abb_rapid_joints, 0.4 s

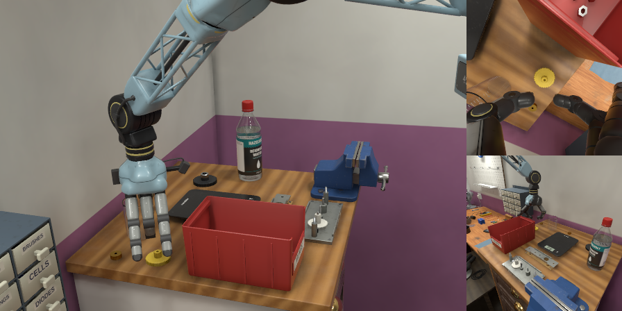R joints -19 74 -41 78 -124 -48 38, 834 -68 84, 0 0 -100, -23 97 0, 31, tips 0 -29 158, 30 125 157, 0 26 160, -30 125 157. Torso joints 805. Camera 588 925 643, 5 -93 -36, -100 -3 -5
MoveAbsJ [-19.1,74.2,-40.6,78.5,-123.7,-48.4,37.5], vmax, fine, tool0;
g_MoveTo 31.4;
Set_thumb [0.0,-28.8,158.1];
Set_index [30.3,124.9,156.6];
Set_middle [0.0,25.9,160.2];
Set_ring [-30.3,124.5,157.2];
Set_torso [804.8];

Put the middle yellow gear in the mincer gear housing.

MoveAbsJ [-18.5,76.3,-39.6,77.7,-122.0,-46.6,37.1], vmax, fine, tool0;
Set_thumb [0.0,-28.7,158.1];
Set_index [30.3,125.0,156.6];
Set_middle [0.0,26.7,160.1];
Set_ring [-30.3,124.2,157.3];
